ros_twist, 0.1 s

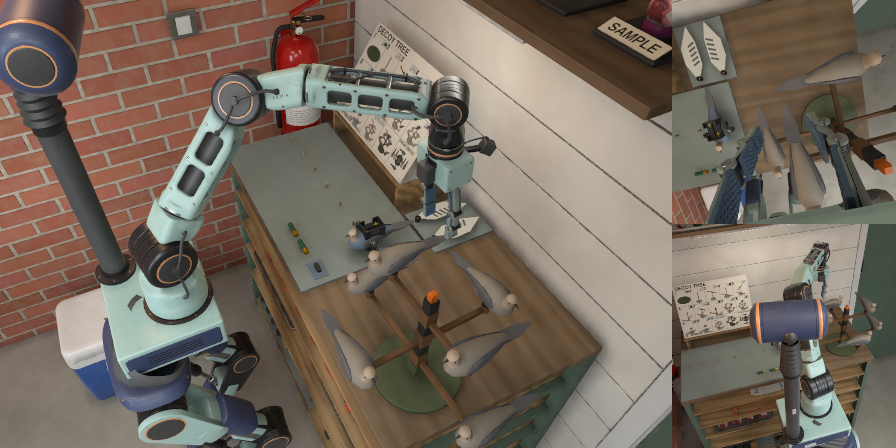R 558 -186 319, 10 -1 -100, 3 -100 1, 63. Base. Camera 35 -785 1092, 30 63 -72, 90 -43 0

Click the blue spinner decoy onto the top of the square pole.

twist: {linear: {x: 0.017, y: 0.226, z: -0.060}, angular: {x: 0.03, y: 0.11, z: -0.09}}
gripper: {position: 0.063}
cmd_vel: {linear: {x: 0.000, y: 0.000}, angular: {z: 0.00}}
